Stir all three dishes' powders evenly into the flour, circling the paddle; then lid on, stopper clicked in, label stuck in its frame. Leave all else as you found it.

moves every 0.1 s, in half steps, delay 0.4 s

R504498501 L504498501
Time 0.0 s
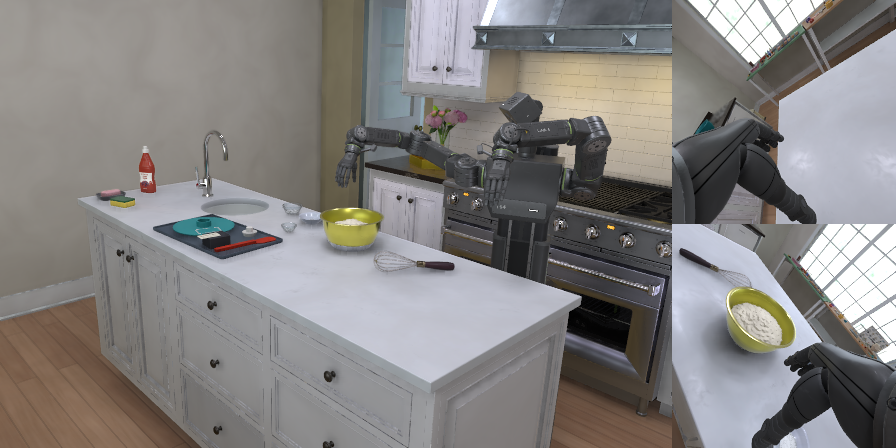C517 R516633824500600500457500410080t513490603i518589604m503590605r489590602l476588586e591601874 L615611678500600500543500590080t513510603i518411604m503410605r489410602l476412586e701566712

hold
Ri501500500r500491501l500498501
Rm501500500r500464495l502480506
Ri502500500m502500500r502447473l505455497
Rr502458456l506449473
Rr502481463l503469461
Rl502491469
Rl500500489
Ri500499500r500501496l501500496
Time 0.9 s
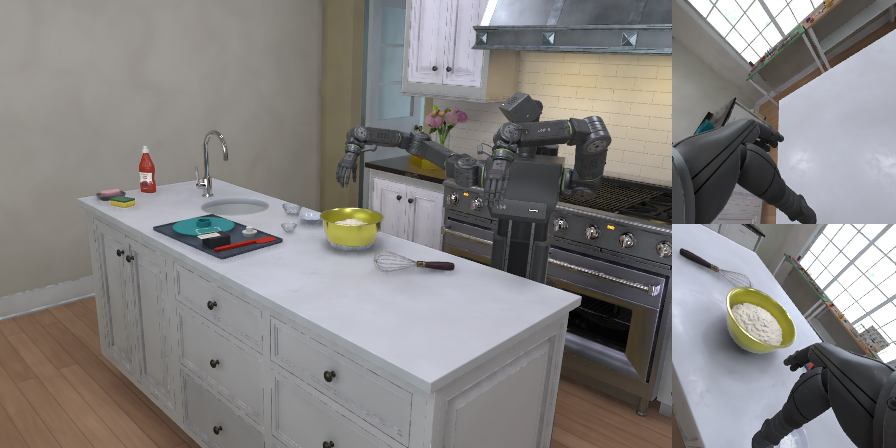C517 R516633824500600500457500410080t513490603i519589604m504590605r489552595l478564591e591601874 L616610678501600500543500590080t513510603i518411604m503410605r489410602l476412586e701566712

R490504501496504503500t500506501i500491501m500494500
R470512500491510507500t500511501i500486501m500488500
R446524499484516512500t500512501i500487500m500488500
R428534496479522517500t500512500i500488500m500488500 L502500502
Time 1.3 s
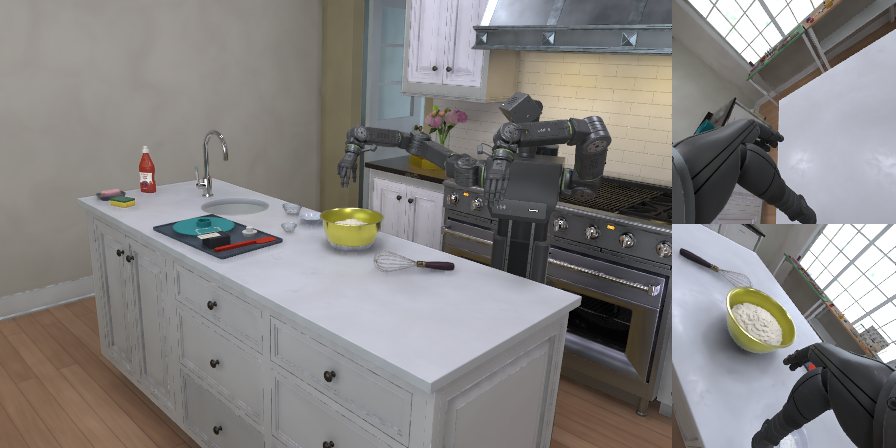C517 R516633824500600500457500410080t513489603i520589604m505590605r491533558l482532552e591601874 L616610678501600500543500590080t513510603i518411604m503410605r489410602l476412586e701566712

R416542495477526519500t500512500i500488500m500488500
R410544494475528521500t500512500i500488500m500488500
R408548494475528523500t500512500i500489500m500488500
R406550493475530523500t500511500i500495500m500489500
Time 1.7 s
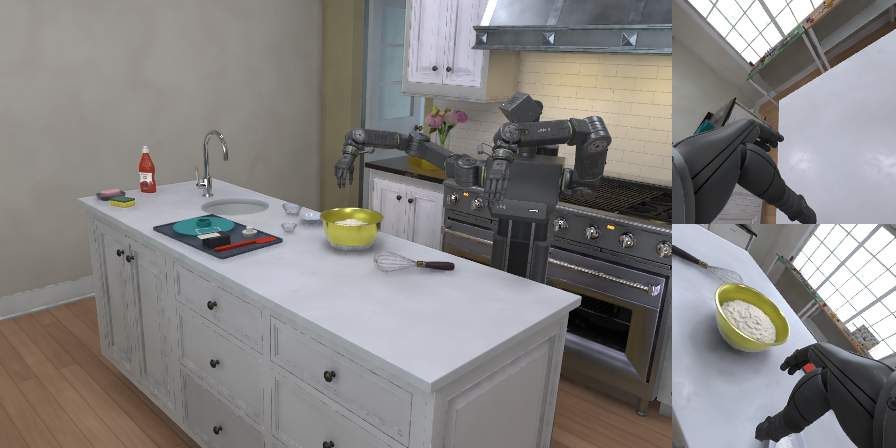C517 R511635824497600496453494412065t513499605i520575605m505579605r492534555l482532551e590603874 L616610678500600500543500590080t513510603i518411604m503410605r489410602l476412586e701566712

R408552494475530523500t500505500i500496500m500495500
R410552494475530523500t500503500m500497500
R418548495477526521500t500502499i500498499m500498499l500500499
R430540495481522518500t501511498i499494499m500493498r500500498l500500498
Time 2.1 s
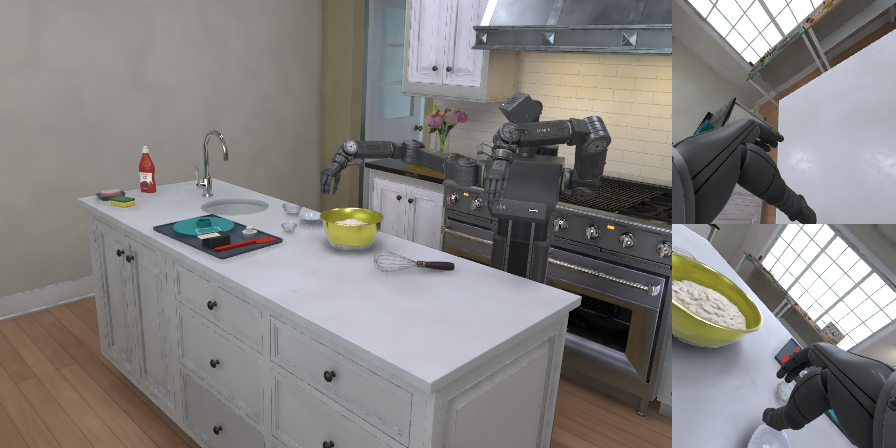C517 R495643822483597482441476423036t513514605i520561605m505564605r492534555l482532551e584610872 L615611678500600500543500590080t513510603i518411604m503410605r489410602l476412586e701566712

R452526496488516513500t500502500i500499500m500499500r500499500l500501500
R476512499t500507498i500497499m500497499r500500499l500501499
Rt499496501i501503501m500503501r500500501l500500501
hold
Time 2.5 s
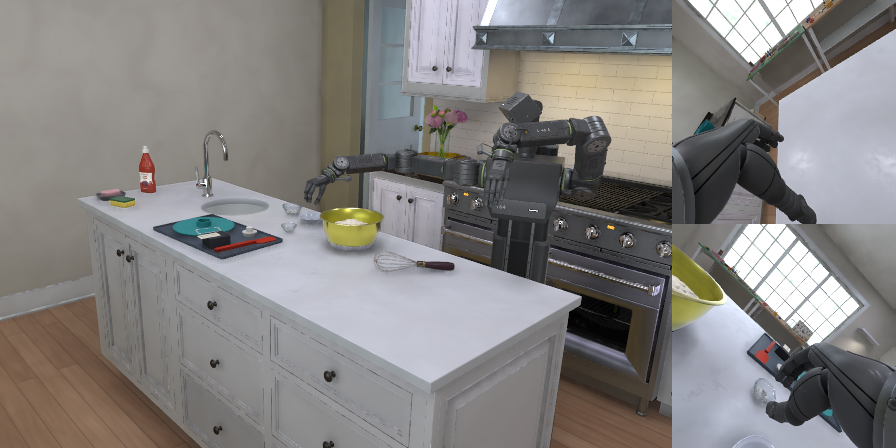C517 R477652820467590472433457439024t513520604i520557605m505558605r492534555l482532550e578620867 L615611678500600500543500590080t513510603i518411604m503410605r489410602l476412586e701566712

Ri500503501
hold
hold
hold
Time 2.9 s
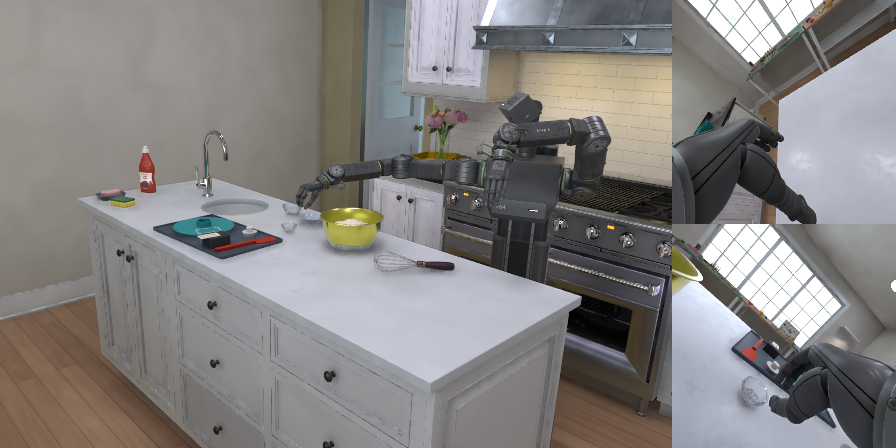C517 R471656820461587469432450446015t513526603i520554605m505555604r492534555l482533549e575624863 L615611678501600500543500590080t513510603i518411604m503410605r489410602l476412586e702566712

R506496501
hold
hold
hold
R502502498
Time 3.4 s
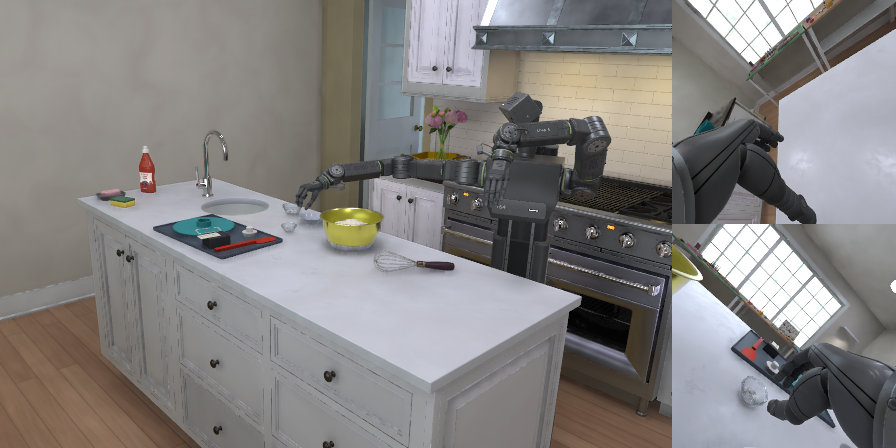C517 R471656820461587470432450446022t512522605i520557606m505557605r492534555l482533550e575624863 L615611678501600500543500590080t513510603i518411604m503410605r489410602l476412586e701566712

R491520489
R481542479
R470564470
R466572465
R470564470
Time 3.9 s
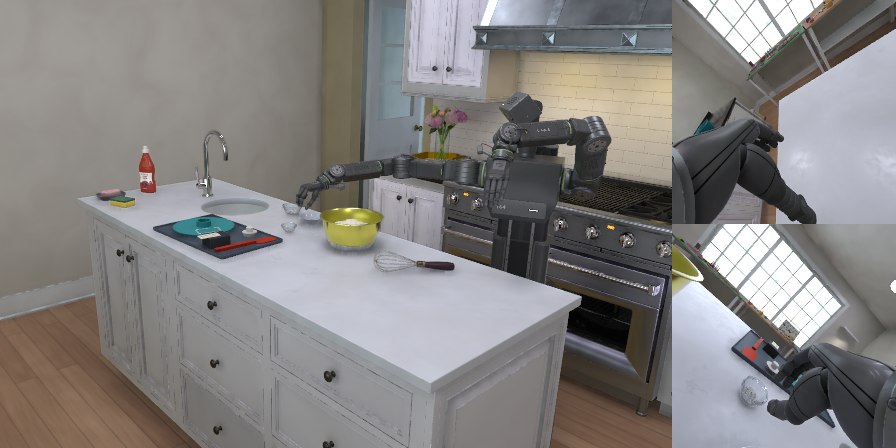C517 R471656820461587470432450446022t512522605i520557606m505557605r492534555l482533550e575624864 L615611678501600500543500590080t513510603i518411604m503410605r489410602l476412586e701566712

R477548479e472532450
R489526488
R499510496
hold
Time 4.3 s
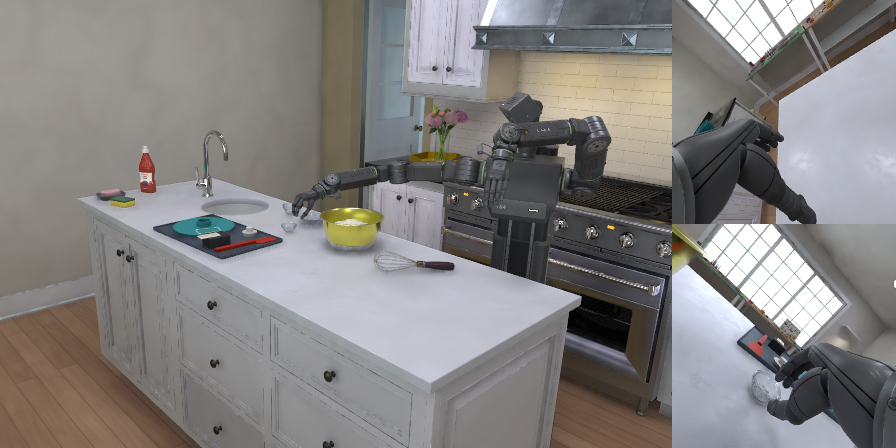C517 R466666815461587469432450446022t512522605i520557606m505557605r492534555l482533550e569629857 L615611678500600500543500590080t513510603i518411604m503410605r489410602l476412586e701566712

hold
hold
hold
hold
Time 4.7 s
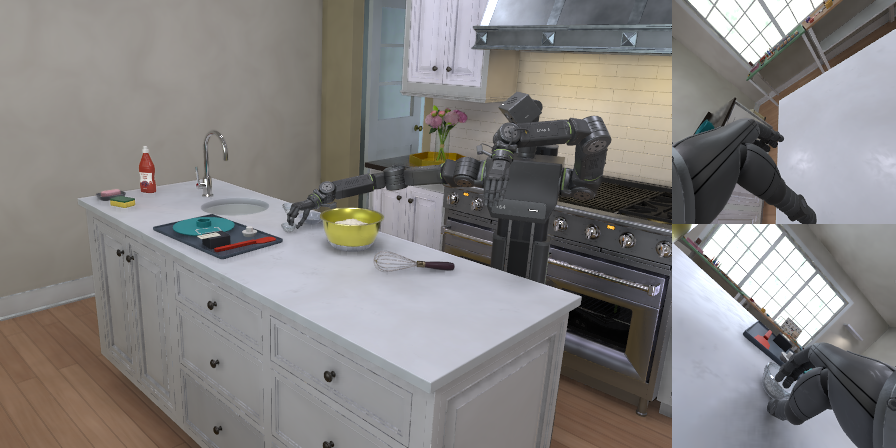C517 R462673812461587469432450446022t512522605i520557606m505557605r492534555l482533550e566633850 L615611678501600500543500590080t513510603i518411604m503410605r489410602l476412586e702566712

hold
R506494501
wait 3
Rt500504500i500497500m500497500
Rt500506500i500494500m500495500
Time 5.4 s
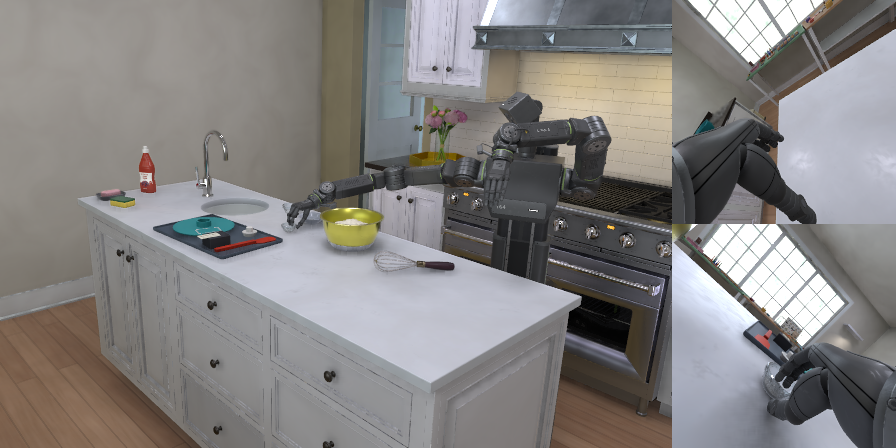C517 R462673812461587469432450446022t512522605i520557606m505557605r492534555l482533550e566633850 L615611678501600500543500590080t513510603i518411604m503410605r489410602l476412586e702566712

Rm500495500
Rt500505500i500494500m500495500
Rt500505500i500494500m500495500
Rt500505500i500494500m500495500
Rt500505500i500493500m500495500
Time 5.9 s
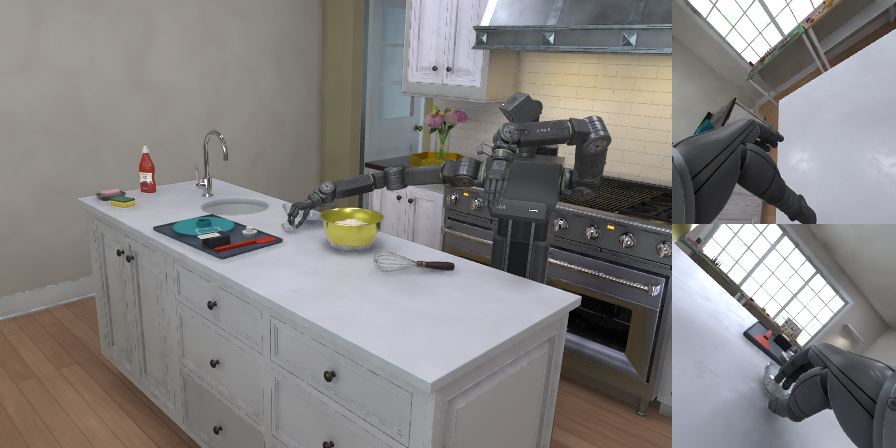C517 R462673812461587469432450446014t512526605i520553606m505554605r492534555l482533550e566633851 L615611678501600500543500590080t513510603i518411604m503410605r489410602l476412586e702566712

Rt500505500m500495500
Rt500501500i500497499
Rt502514495i498492497m500495497r500500499l500500499
Rt504527487i496487494m499490493r500500497l501500498
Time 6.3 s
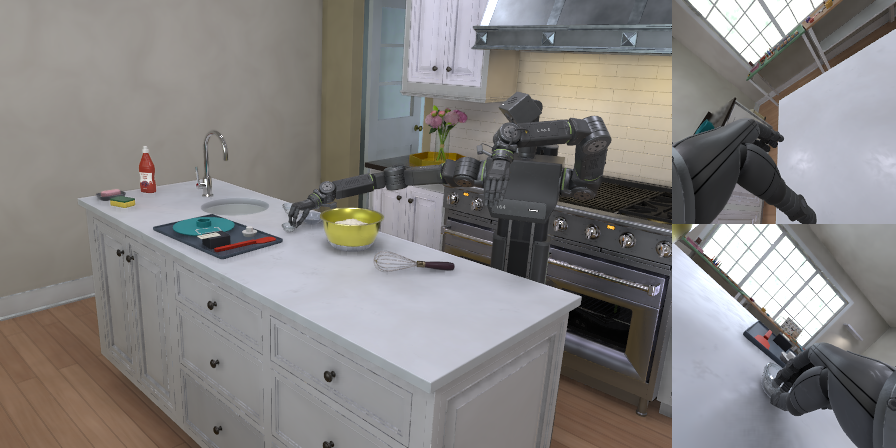C517 R462673812461587469432450446003t512531605i520547606m505548605r492534555l482533550e566633851 L615611678501600500543500590080t513510603i518411604m503410605r489410602l476412586e702566712

Rt505534480i495484492m499486491
R504494501t505532481i496483491m498486491l501500498
R506478501i496481491m499484491r500500498l501500498
R508458499i495482492r500500498
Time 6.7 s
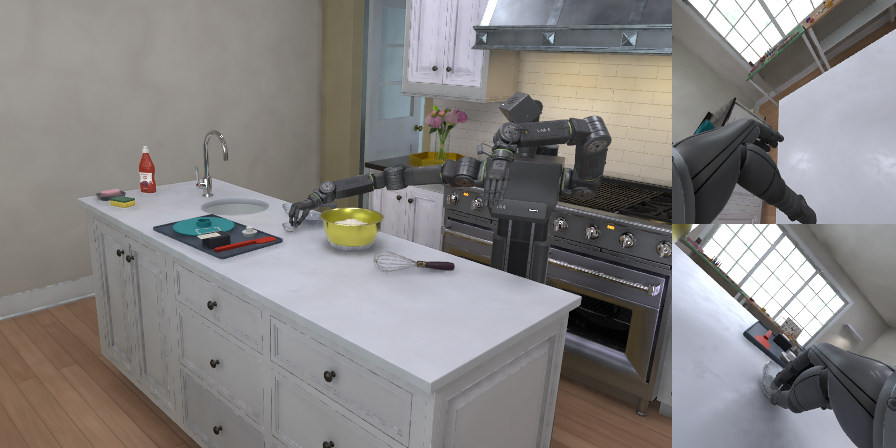C517 R462673812461587469432450446000t512532605i520544606m506545605r492534555l482533550e566633851 L615611678501600500543500590080t513510603i518411604m503410605r489410602l476412586e701566712

R517434494498498500500t505531482r500500498l500500498
R528416486498496500500
R546408474498494500500i495482491m498483490r500500498l500500498
R561408464500492502500
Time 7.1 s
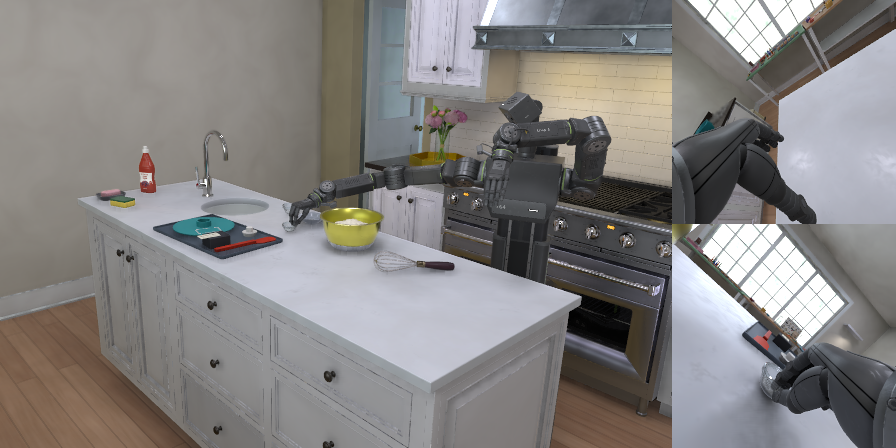C517 R462672812461587469432450446000t512534604i520544606m506545605r492533552l483533547e566632851 L615611678501600500543500590080t513510603i518411604m503410605r489410602l476412586e702566712

R574412458500490502500
R579418452500488502500i495483491r500501498l500501499
R583424451498486500500
R586430449498486500500
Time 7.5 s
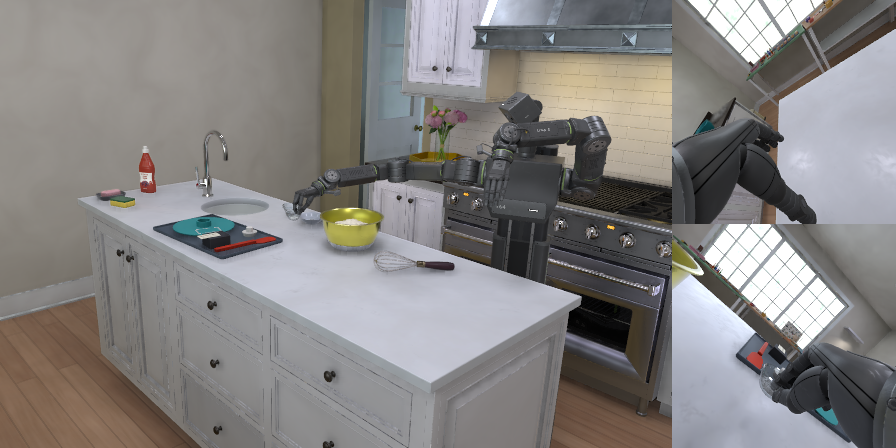C517 R466659810462587468433450445000t512534604i520543606m506546605r492533550l482533545e569626857 L615611678501600500543500590080t513510603i518411604m503410605r489410602l476412586e702566712

R590438448498484500500
R592446444498484500500
R595454442498484500500t506531482r500501499l500501499
R595460442500484498500
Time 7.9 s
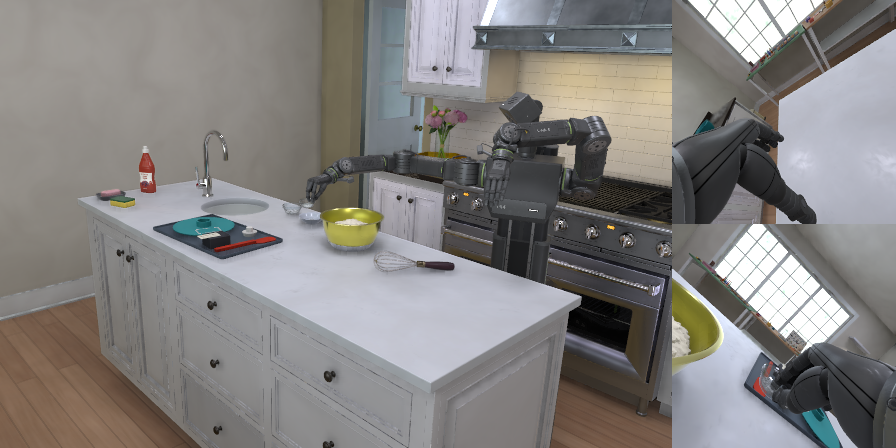C517 R480645801463587466437450441000t512534604i520543606m505546606r492534548l482534544e576619865 L616611678501600500543500590080t513510603i518411604m503410605r489410602l476412586e701566712

R588468449500486498500
R572476459498488498500
R548486474m499483489r499501500
R524494489498496500500
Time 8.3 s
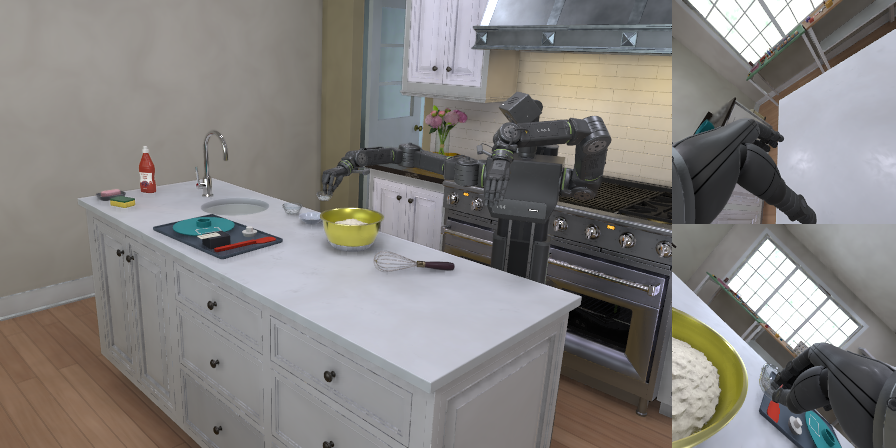C517 R497634790466586463443450435000t512534604i520543606m505546606r492535547l482534543e581613869 L615611678501600500543500590080t513510603i518411604m503410605r489410602l476412586e701566712

hold
hold
hold
hold
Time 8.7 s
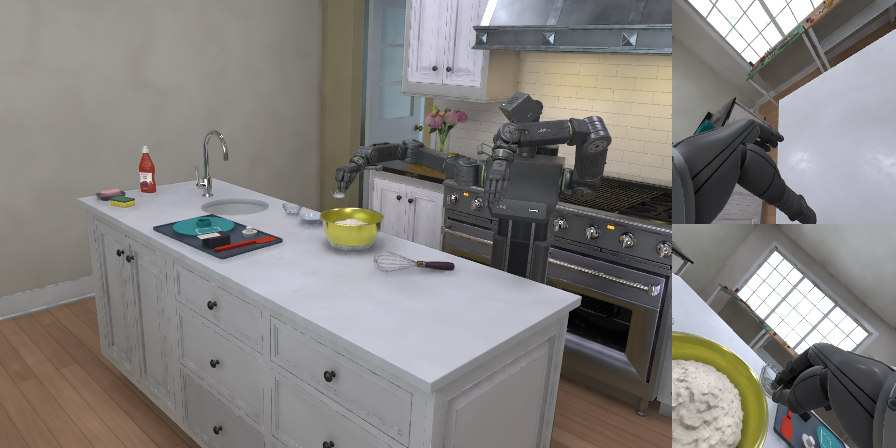C517 R509630783469587461447450432000t512534604i520543606m505546605r492535547l482535543e584609871 L616611678501600500543500590080t513510603i518411604m503410605r489410602l476412586e701566712

hold
R502498500
hold
hold
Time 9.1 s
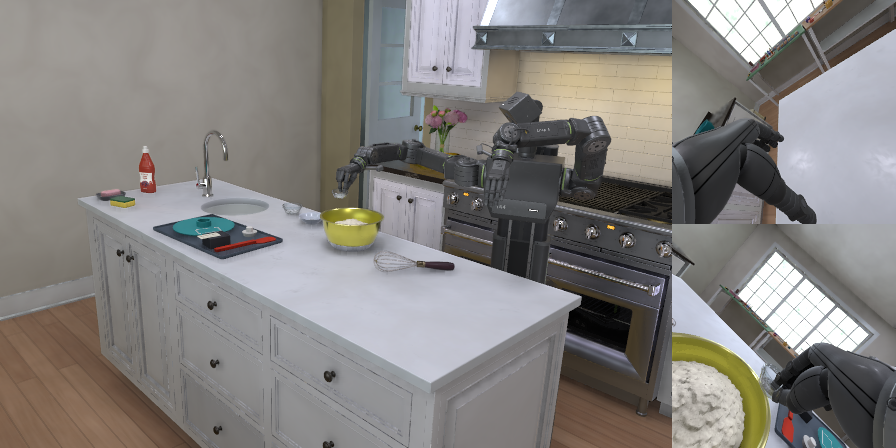C517 R509630783469586460447450431000t512534604i520543606m505546605r491536547l482535543e584609871 L615611678501600500543500590080t513510603i518411604m503410605r489410602l476412586e701566712

hold
R504496499511496512500
R504496497523494525500
R505496493532490535500
R505494491535490539500 L504498501
R505494491537488541500e491490491
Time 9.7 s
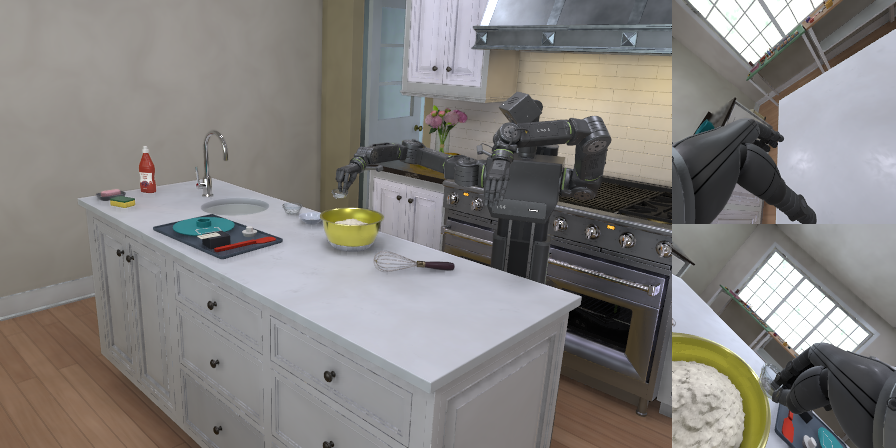C517 R509630783469586460447450431000t512534604i520543606m505546605r491536547l482535543e584609871 L615611678501600500543500590080t513510603i518411604m503410605r489410602l476412586e701566712

R505496491537488541500
R507498491535488543500
R510498489535488543500
R512500487535488543500
